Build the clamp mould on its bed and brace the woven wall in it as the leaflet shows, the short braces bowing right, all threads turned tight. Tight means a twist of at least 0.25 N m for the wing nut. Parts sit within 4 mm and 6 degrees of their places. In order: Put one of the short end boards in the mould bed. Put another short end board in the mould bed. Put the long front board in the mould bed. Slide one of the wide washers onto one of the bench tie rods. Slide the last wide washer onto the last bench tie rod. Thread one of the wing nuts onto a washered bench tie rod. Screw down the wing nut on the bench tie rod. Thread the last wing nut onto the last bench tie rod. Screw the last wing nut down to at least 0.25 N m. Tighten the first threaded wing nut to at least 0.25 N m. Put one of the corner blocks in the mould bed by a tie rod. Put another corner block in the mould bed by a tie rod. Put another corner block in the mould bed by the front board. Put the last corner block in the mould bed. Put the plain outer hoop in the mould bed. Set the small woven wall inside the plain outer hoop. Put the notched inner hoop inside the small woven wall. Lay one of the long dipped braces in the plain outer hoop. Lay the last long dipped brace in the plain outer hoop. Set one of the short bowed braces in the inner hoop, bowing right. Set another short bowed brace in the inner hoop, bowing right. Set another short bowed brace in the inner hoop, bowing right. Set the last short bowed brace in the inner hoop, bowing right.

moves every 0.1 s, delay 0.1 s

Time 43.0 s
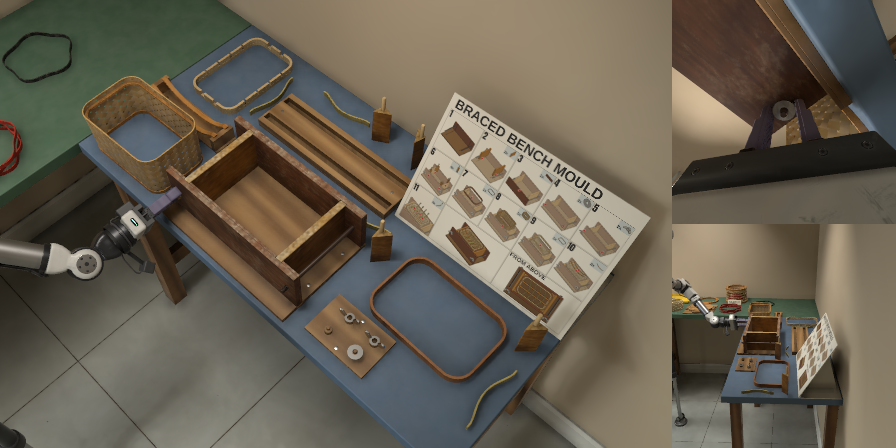C557 R415798457569499573464587535037e300751401

hold
hold
R492500494499500501508
R484500489497499502500
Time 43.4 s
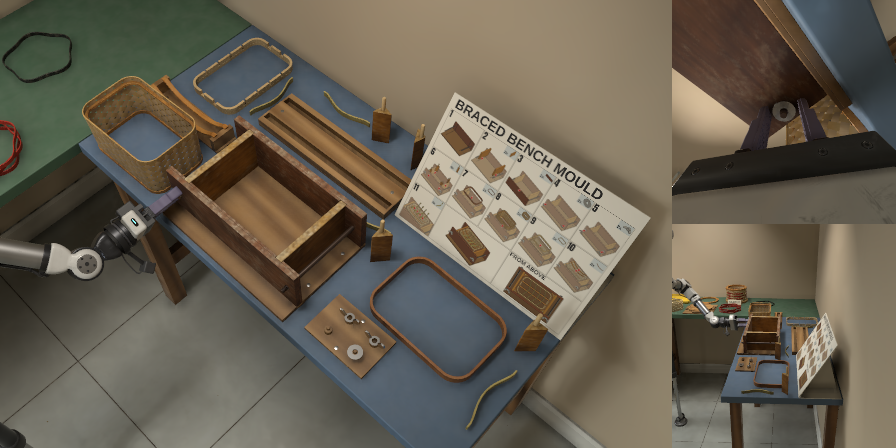C557 R415798457569499573464587535044e300751401

R478500491490495506500e486475496
R477499495483492510500e491458505
R481499493478490514500
R486498489475488516500
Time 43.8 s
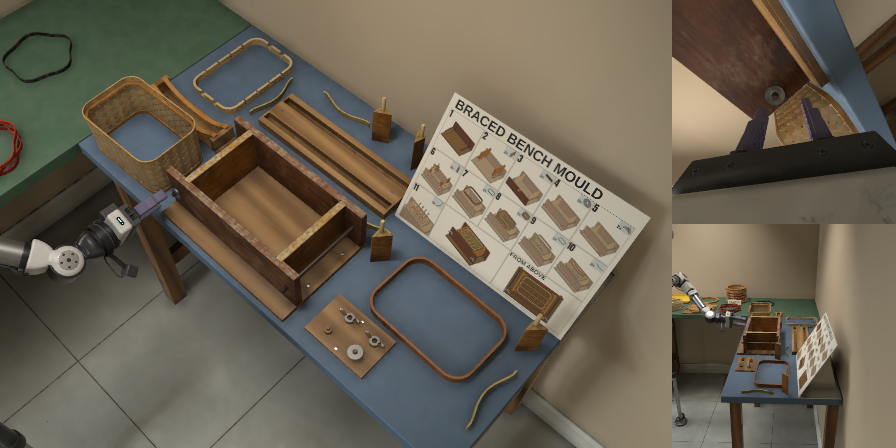C557 R406798453562520576453587516046e295740399

R492497485474487517500
R498495481475486517500
R502493478475486517500
R508490473476485517500
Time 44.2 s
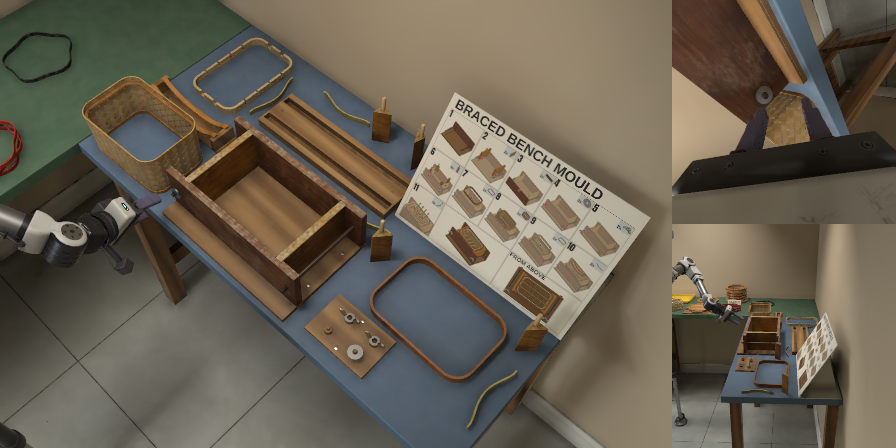C557 R403796446538559571435572475046e304714410

R515487469478483517500e556466523
R523485464480483516500e550499524
R531483459483483514500e557514525
R538481456487484512500
